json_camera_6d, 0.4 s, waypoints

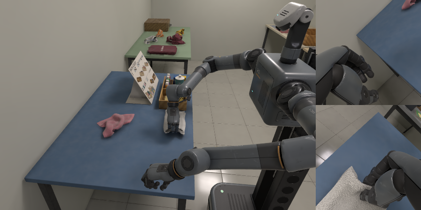R 99 140 1197, 2 76 65, -9 65 -76, 1, tips 16 35 124, 24 52 125, 6 52 126, -14 43 56. L -4 295 773, -10 83 55, 94 25 -21, 25, tips 17 -26 123, 25 -67 124, 6 -68 124, -13 -40 67. Base. Camera 789, -1 -85 -52
{"right": {"position": [0.099, 0.140, 1.197], "rotation": [0.996, 0.040, -0.085, -0.091, 0.645, -0.759], "gripper": 0.001, "thumb": [0.016, 0.035, 0.124], "index": [0.024, 0.052, 0.125], "middle": [0.006, 0.052, 0.126], "ring": [-0.014, 0.043, 0.056]}, "left": {"position": [-0.004, 0.295, 0.773], "rotation": [0.312, -0.503, 0.806, 0.945, 0.252, -0.209], "gripper": 0.025, "thumb": [0.017, -0.026, 0.123], "index": [0.025, -0.067, 0.124], "middle": [0.006, -0.068, 0.124], "ring": [-0.013, -0.040, 0.067]}, "base": [0.000, 0.000, 0.000]}

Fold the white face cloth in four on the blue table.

{"right": {"position": [0.094, 0.163, 1.159], "rotation": [0.996, 0.041, -0.084, -0.092, 0.619, -0.780], "gripper": 0.000, "thumb": [0.020, 0.066, 0.111], "index": [0.023, 0.036, 0.118], "middle": [0.006, 0.037, 0.117], "ring": [-0.013, 0.042, 0.057]}, "left": {"position": [-0.004, 0.295, 0.773], "rotation": [0.312, -0.503, 0.806, 0.945, 0.252, -0.209], "gripper": 0.025, "thumb": [0.017, -0.026, 0.123], "index": [0.025, -0.068, 0.124], "middle": [0.006, -0.068, 0.125], "ring": [-0.013, -0.040, 0.067]}, "base": [0.000, 0.000, 0.000]}
